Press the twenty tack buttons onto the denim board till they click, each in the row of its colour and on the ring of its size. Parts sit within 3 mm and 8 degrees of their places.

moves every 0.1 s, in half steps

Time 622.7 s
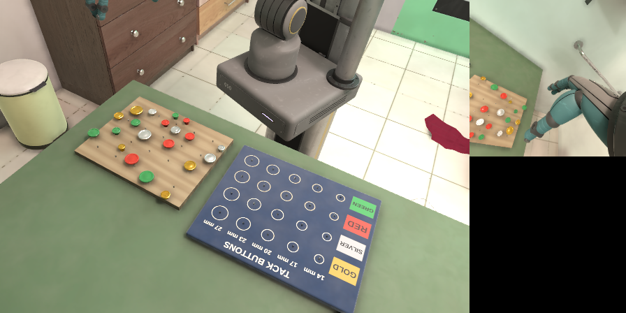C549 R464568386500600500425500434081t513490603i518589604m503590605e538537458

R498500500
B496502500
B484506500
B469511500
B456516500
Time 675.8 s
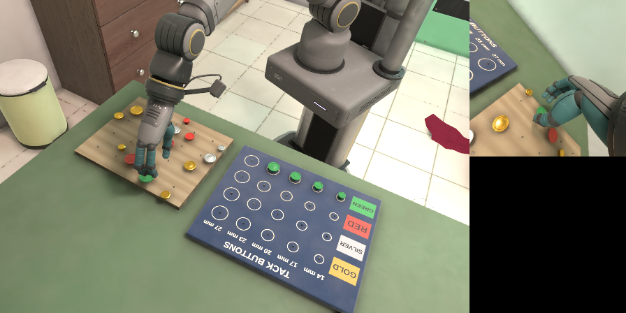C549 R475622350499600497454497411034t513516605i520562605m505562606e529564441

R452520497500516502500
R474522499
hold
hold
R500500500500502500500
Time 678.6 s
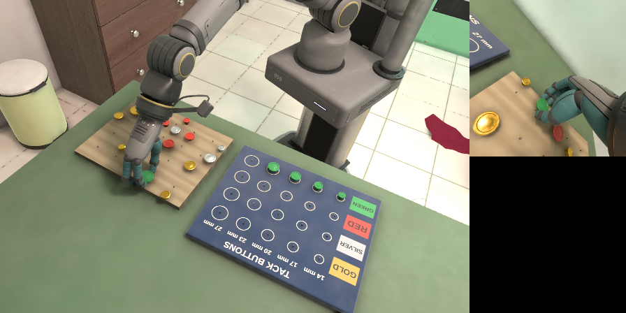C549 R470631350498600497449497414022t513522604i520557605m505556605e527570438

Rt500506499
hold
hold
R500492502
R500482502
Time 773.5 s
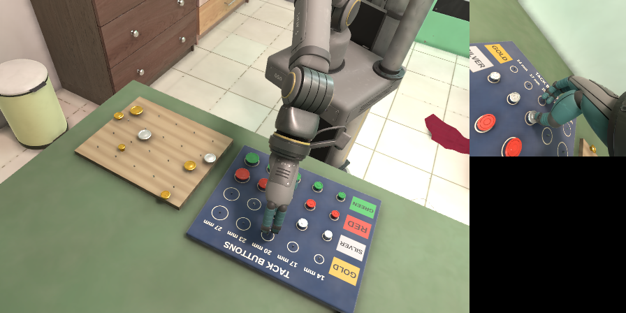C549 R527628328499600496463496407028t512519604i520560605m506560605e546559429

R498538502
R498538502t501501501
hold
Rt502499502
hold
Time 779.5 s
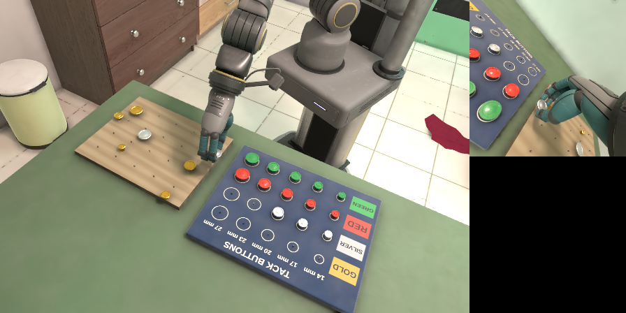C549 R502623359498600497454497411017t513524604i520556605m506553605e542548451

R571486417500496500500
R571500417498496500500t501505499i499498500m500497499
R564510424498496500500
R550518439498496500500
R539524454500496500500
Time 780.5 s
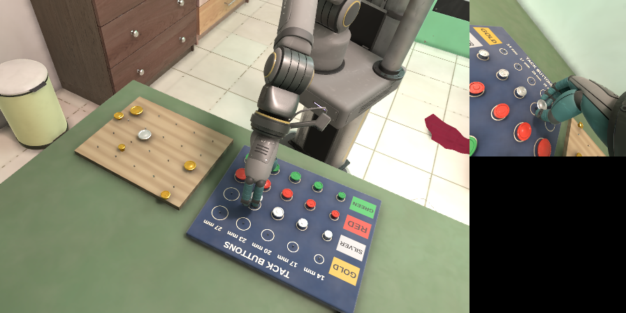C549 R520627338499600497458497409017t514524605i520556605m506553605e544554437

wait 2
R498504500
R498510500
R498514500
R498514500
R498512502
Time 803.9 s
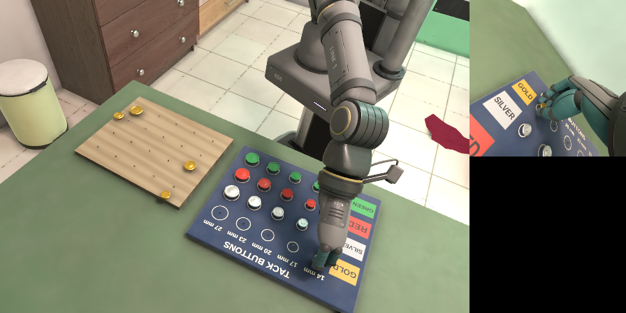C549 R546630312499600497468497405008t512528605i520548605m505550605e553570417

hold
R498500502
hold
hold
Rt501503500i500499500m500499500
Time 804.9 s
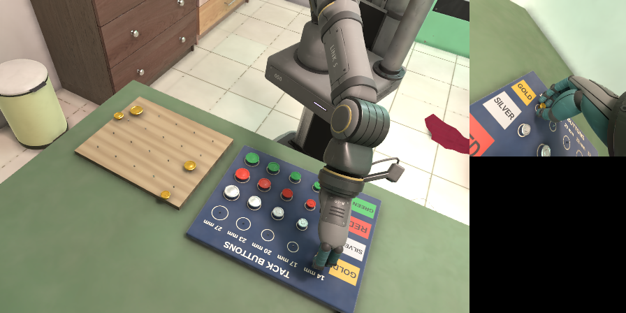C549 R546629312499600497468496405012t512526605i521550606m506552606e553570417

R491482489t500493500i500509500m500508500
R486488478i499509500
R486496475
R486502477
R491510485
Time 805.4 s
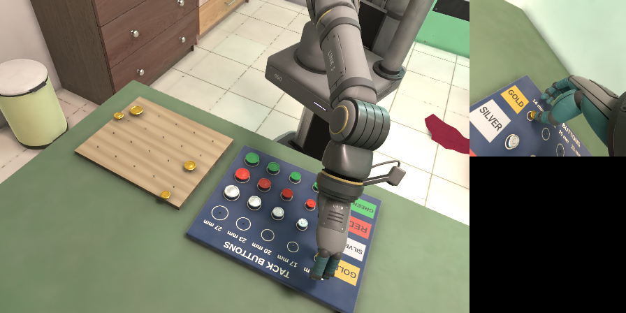C549 R543627308499600497468497405027t512520605i520559606m506559606e554575413

R495516493
R498524500
R498530502
R498538502
R498544502t501499500
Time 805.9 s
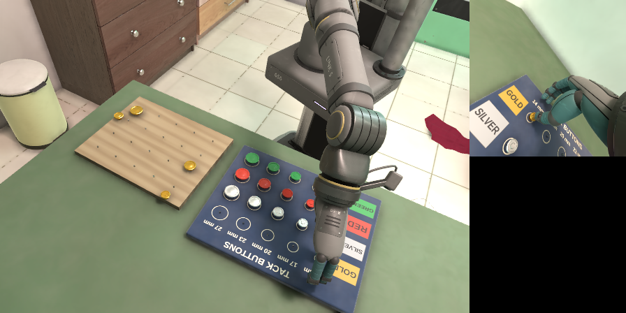C549 R543628307499600496468496405027t512520605i520560606m506560606e554577412

R498544500
hold
Rt500496501
hold
Rt500495502
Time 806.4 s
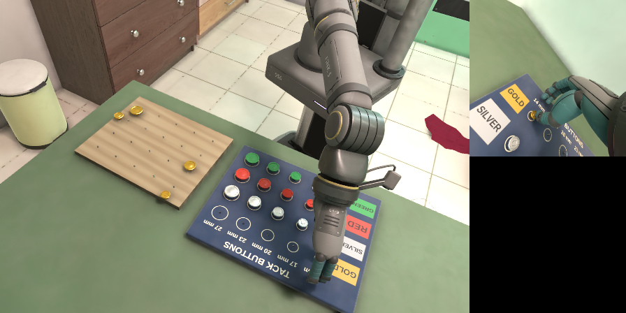C549 R543629308500600497468497405025t513522603i520560606m506560606e554577412

R498536496t500495502
R498514496t500494503
R496488496t500496502i500498500m500498500
R494472497t500498501i500497499m500498499
R488462503t500502500i500496499m500496499
R468458517498504502500t499502500i500499500m500499500
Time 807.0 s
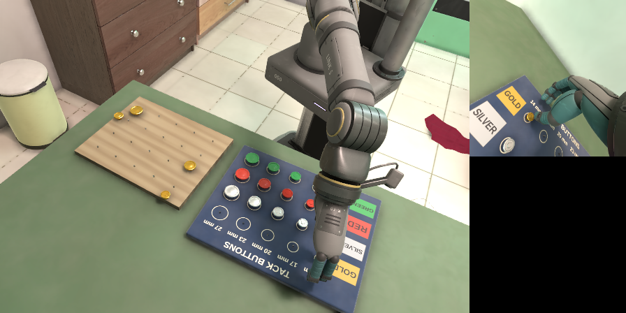C549 R542625307499600497468497405024t513520604i520557605m506557605e554576413

R445468529498508502500i500501500
R415478544500516500500
R396486556500520500500m500501500
R383494565500524500500e451466545
R377498568500524500500
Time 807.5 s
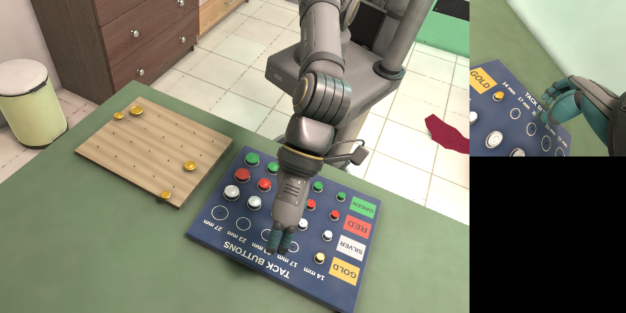C549 R525621316498600497458496409024t512521605i520558605m506558605e547569420

R375500568500524500500
R375498566500524500500
R377498566500526500500
R377500566500526500500
R385502563500526500500
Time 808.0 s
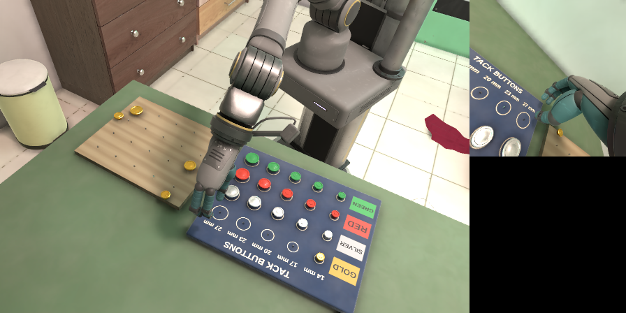C549 R499621330498600497442496419024t512521605i520558605m506558605e539566428

R396506558500524500500
R415512548500522500500
R432518537500518500500
R455522524500514500500
R475520512500510500500
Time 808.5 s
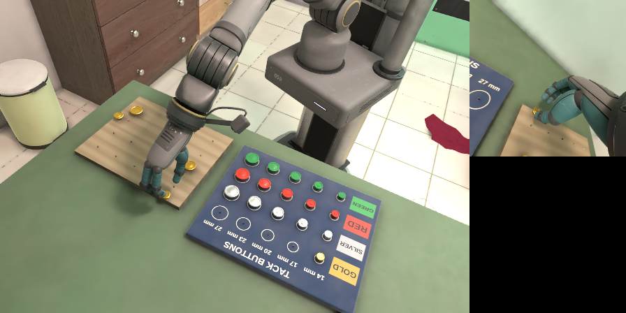C549 R481624340498600497430496429024t512521605i520558605m506558605e534567431

R489514505
hold
hold
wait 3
R502500500
hold
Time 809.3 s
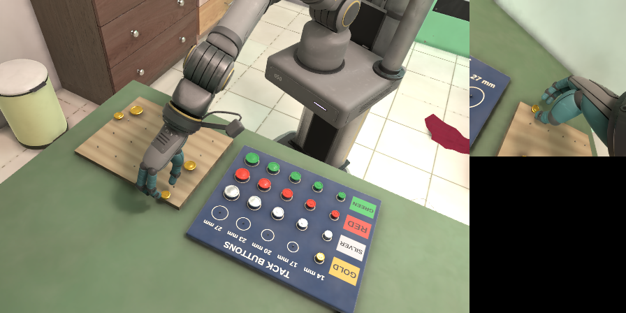C549 R479626340498600497428496430024t512521605i520558605m506558605e534568430

hold
hold
R500508500
R500518502
R500524502
R500524502
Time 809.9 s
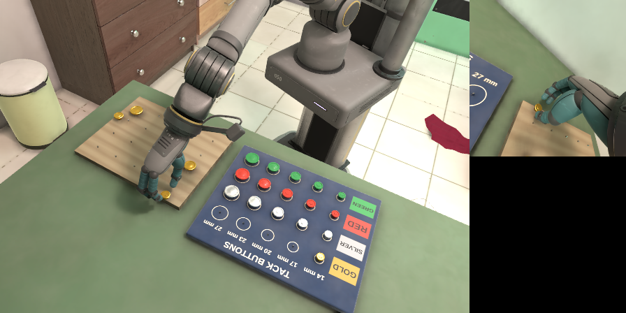C549 R480628340498600497428497430024t512521605i520558605m506558605e534568430

R500520500
R500514500
hold
hold
hold
R498500502t500506500i500496500m500495500
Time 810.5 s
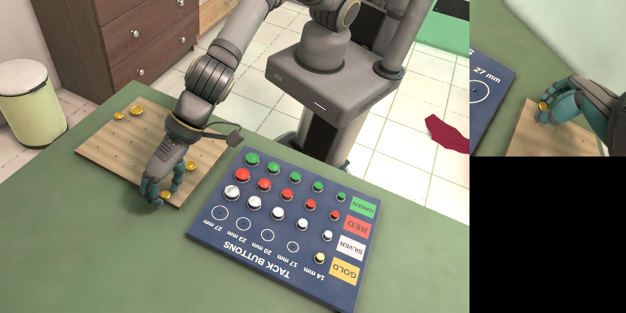C549 R480631340498600497428496430024t512521605i520558605m506558605e534569430

hold
Rm500495500
Rt500505500i500496500m500495500
Rt500505500i500496500m500495500
Rt500500499i500496500m500499500
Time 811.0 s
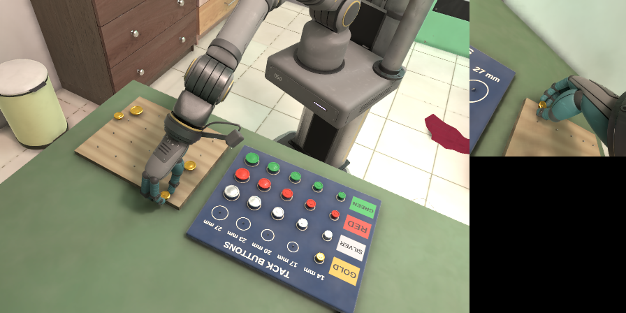C549 R480631340498600497428496430012t513527605i520553605m506551606e534569430

Rt500504499i500500499m500498499
Rt501506498
hold
Ri500498500
Rt500504499m500497499
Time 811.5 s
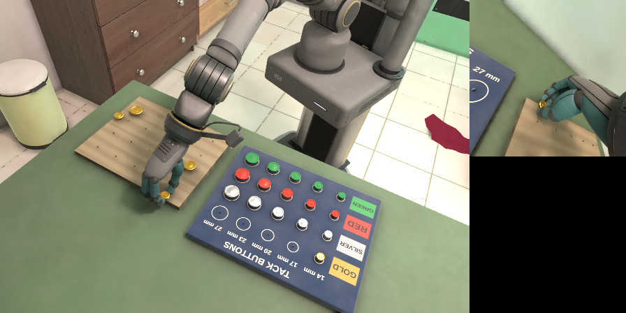C549 R480631340498600497428496430011t513529604i520554605m506551606e534569430

hold
hold
R500492500
R502482500
R508464499500496500500
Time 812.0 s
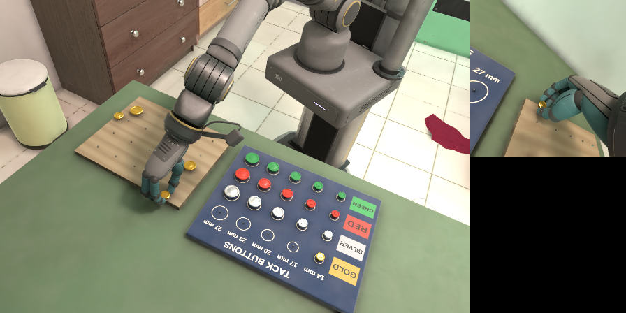C549 R480630340498600497428496430011t513528604i520553605m506551606e534569430

R519452494500492500500
R544450482500486500500
R571458471500482500500
R599474460500480500500
R613486455500480500500e529482491
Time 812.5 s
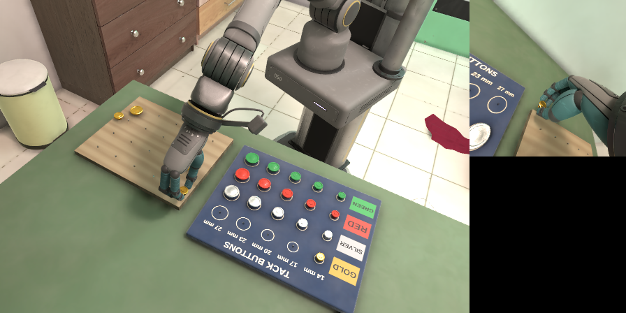C549 R490622336498600497436496424011t513528605i520553605m506551606e537564430

R621494452500478500500
R623498452500478500500
R624500450500478500500
R622500450500478500500
R613504453500478498500
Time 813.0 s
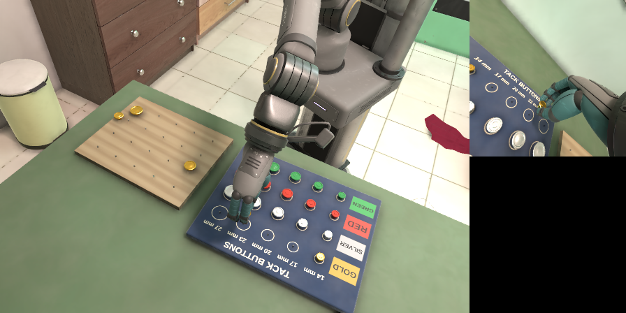C549 R517621325498600497449496414011t513528605i520553605m506551606e545563426

R603508458500478498500
R582518468500480498500
R563524476500482500500
R538528486498488500500
R519524494498492500500
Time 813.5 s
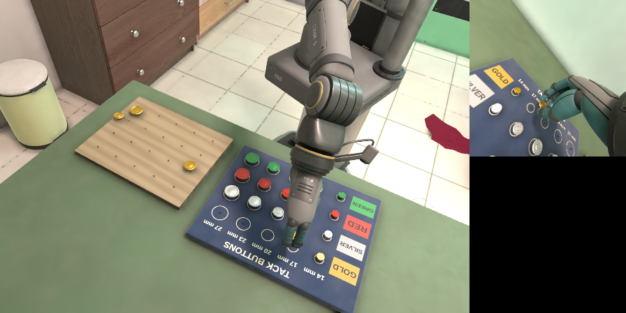C549 R534625318499600497461497408011t513528605i520553605m506551606e549565422

hold
R500506502500498500500
hold
hold
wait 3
R496498502
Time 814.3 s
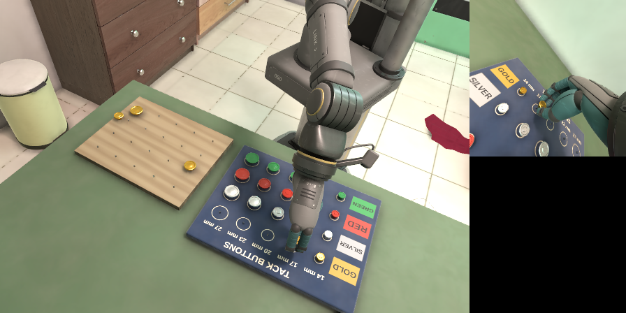C549 R535627318499600497463496407011t513528605i520553605m506551606e549565421

hold
hold
hold
R500504500
R500510500
R500516502
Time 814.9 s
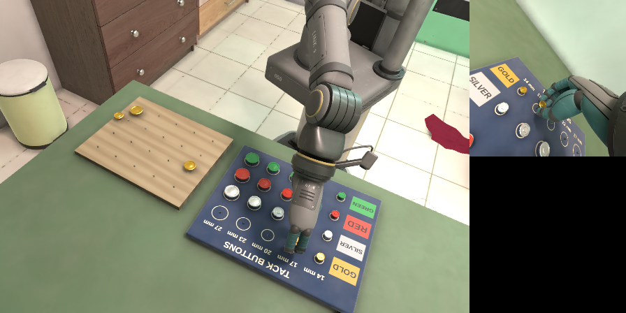C549 R535628318499600497463496407011t513528605i520553605m506551606e549566421

R498514502
R498512502
hold
R500504502
hold
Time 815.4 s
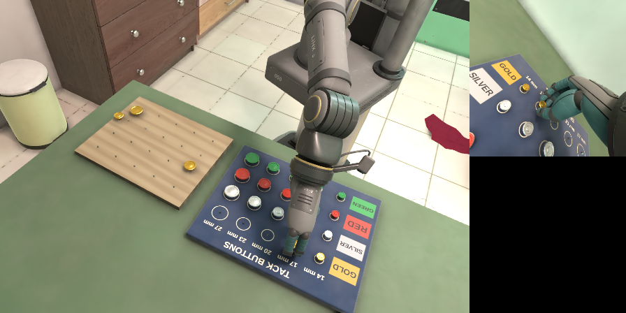C549 R535630318499600497463496407011t513528605i520553605m506551606e549566421

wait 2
Rt500502500i499499500m500499500
R498496502t500499500i500499500m500499500
R498492502i500501500m500501500
R498488500t500498500i500502500m500502500
R498482500t500498500i500503500m500503500
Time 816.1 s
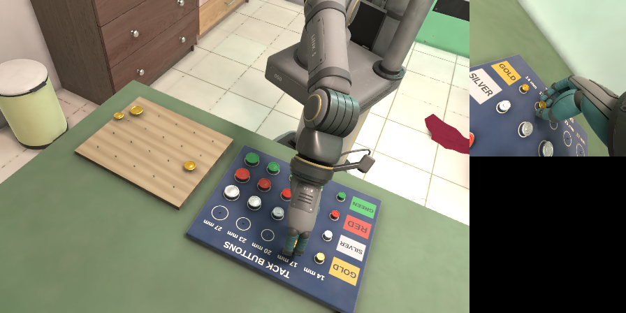C549 R535630318499600497463496407014t513526605i520554605m506552606e549566421

R496478496t500497500i500503500m500503500
R491480487t500493500i500506500m500507500
R486488478i500504500
R484498474
R486504475
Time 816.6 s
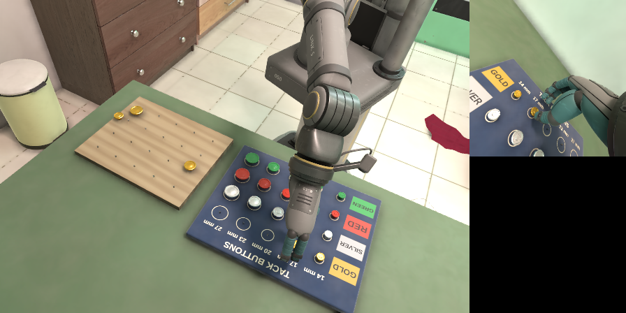C549 R533627314499600497463496407027t513520605i520560605m506560606e549569419

R492510483m499500499
R495514493
R498522500
R498530502
R498538502
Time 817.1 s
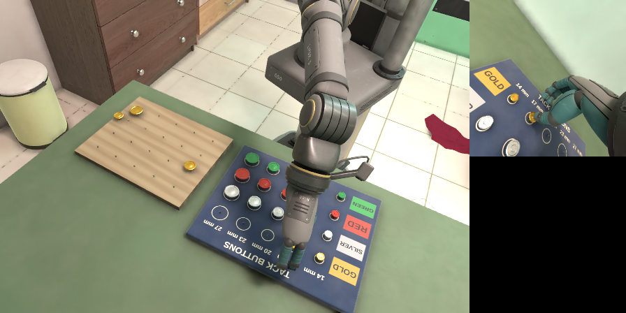C549 R532628312499600496463496407028t513519604i520560605m505560605e549573417

R498544502
R498544500
hold
hold
R496514496t500497501
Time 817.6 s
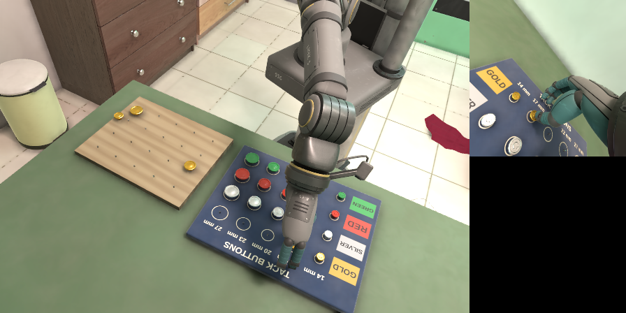C549 R533629313499600496463496407026t513521603i520560605m505560605e549573416

R496490498t500498501
R494474497t500499501i499498500m500499500
R489464505t500501500i499497500m500498500
R476460524t499500500i500499500m501500500
R456466542t500499500i500501500e470464537
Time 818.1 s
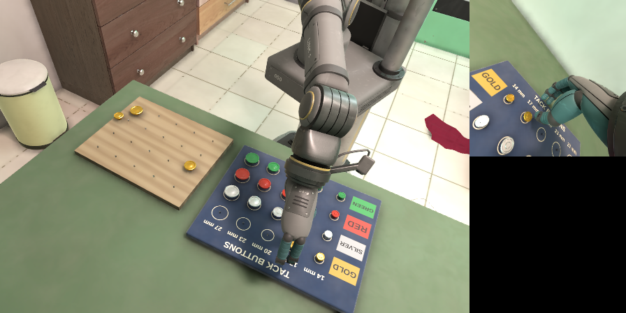C549 R531624313499600497463497407025t513520604i520558605m505558605e549571418

R433476562500502500500m500501500e458456554
R418484578i500501500
R407492587500504500500
R402496591500504500500
R402500593500504500500
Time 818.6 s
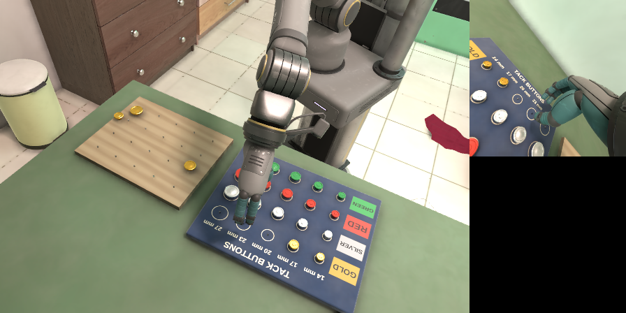C549 R514621329498600496461496408027t513519604i520559605m505559605e540561431

R402500593
R402500593500504500500
R402498593
R402500593500504500500
R400500592
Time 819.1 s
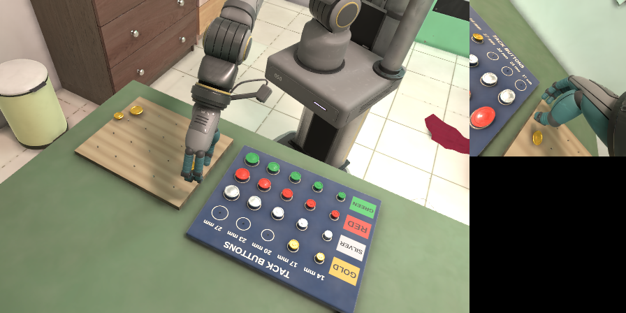C549 R493621349498600496459496409027t513519604i520559605m505559605e533557446

R400500592502504498500e462512562
R402500593
R402498593500504500500
R402498591500504500500
R402500591
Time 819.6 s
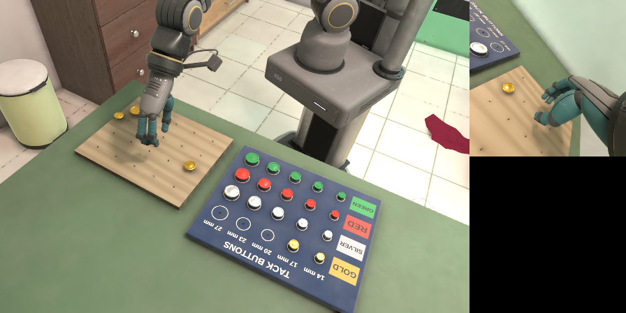C549 R472621369498600497457496410027t513519604i520559605m505559605e525560458

R402500591500504500500
R409504585
R418506578500504500500
R433512564
R449518549
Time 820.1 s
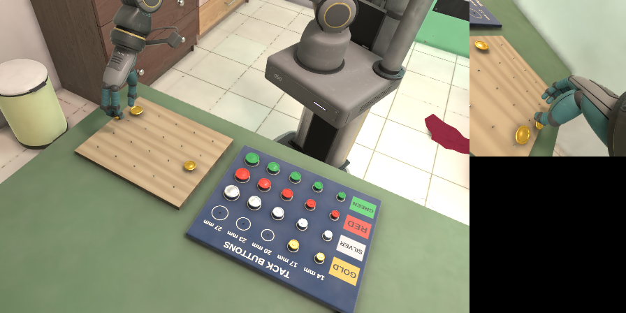C549 R453622386499600496454496411027t513519604i520559605m505559605e519566466

R467522531500502500500
R482522516
R491514507
hold
hold
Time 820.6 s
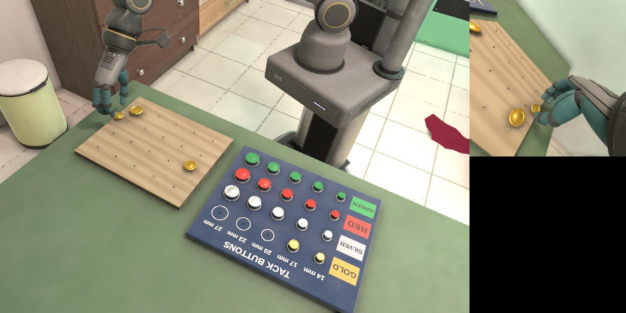C549 R449626390499600496454496411027t513519604i520559605m505559605e517569468

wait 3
R502500498
hold
R502500498
hold
hold
R500508500
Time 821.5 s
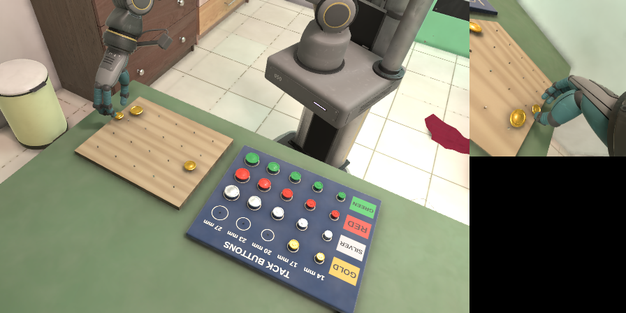C549 R449626390499600497454496411027t513519604i520559605m505559605e517569467

R500518500
R500524502
R500524502
R500520502
R500514500
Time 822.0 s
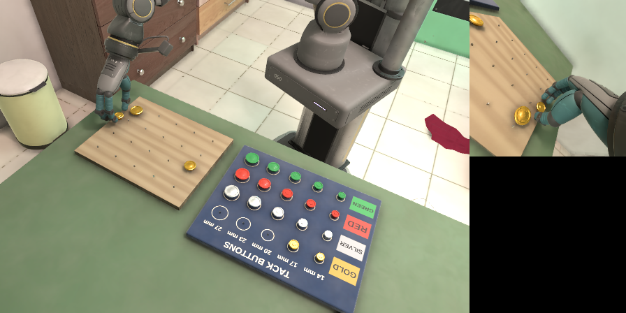C549 R449630390499600497454496411027t513519604i520559605m505559605e517570468

R500508500
hold
hold
Rt500502500i500497500m500498500
Rt500504500i500495500m500496500
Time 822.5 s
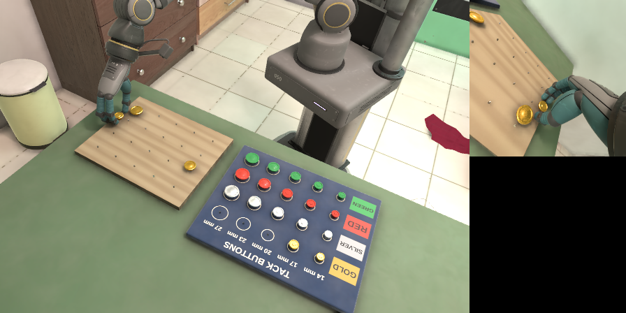C549 R449631390499600497454496411025t513520604i520558605m505558605e517571468

Ri500495500m500496500
Rt500504500i500495500m500496500
Rt500503500i500495500m500496500
Rt500503500i500494500m500496500
Rt500499500i500499499m500495500
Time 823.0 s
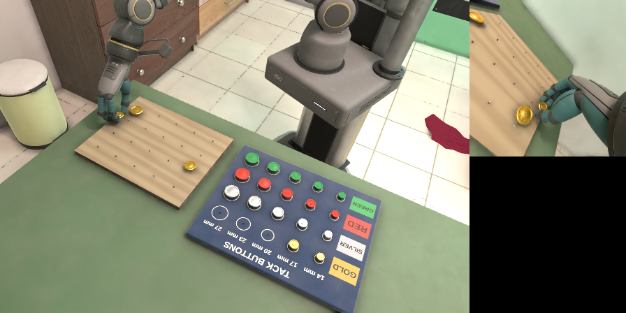C549 R449631390499600497454496411015t513524604i520551606m505552605e517571468

Ri500500499m500495500
Rt500504499i500497499m500500499
Rt500506499i500496500m500501499
hold
hold
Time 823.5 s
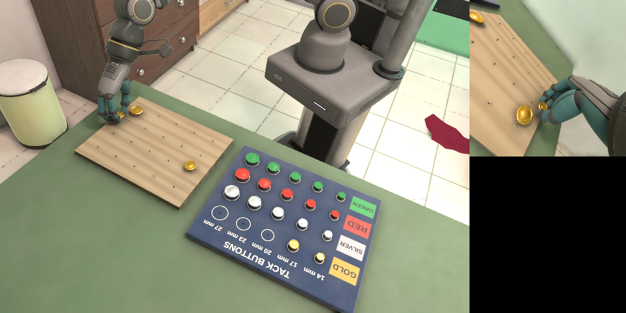C549 R449631390499600497454496411014t513524604i521550606m505552605e517570468

Ri499497499m500498500
hold
hold
R500492500
R500484498
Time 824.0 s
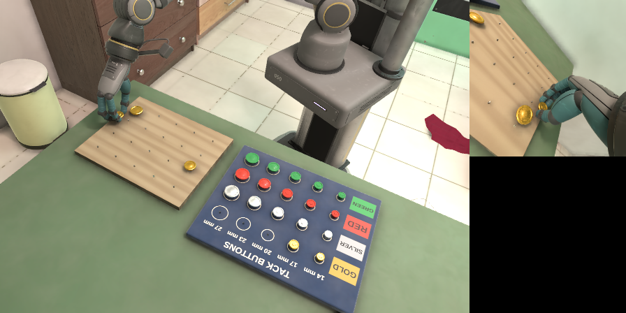C549 R449631390499600497454496411014t512524604i520550606m505552605e517570468

R505466494
R513454487
R535452469500498500500e517474494
R557458449e522468486
R577472431500496500500
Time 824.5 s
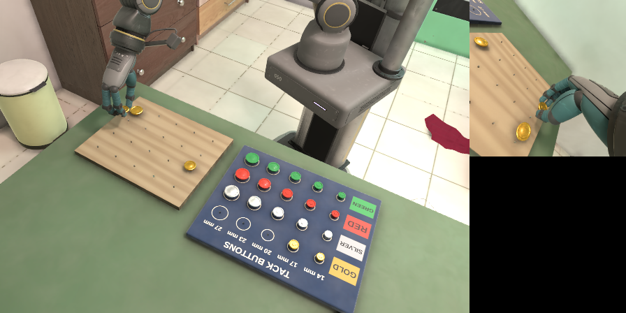C549 R456622384499600496454496411014t512524604i520550606m505552605e519566466

R588484420t502504499m500499499
R593496415502496500500
R595500413500496500500
R595500413500496500500
R597500415
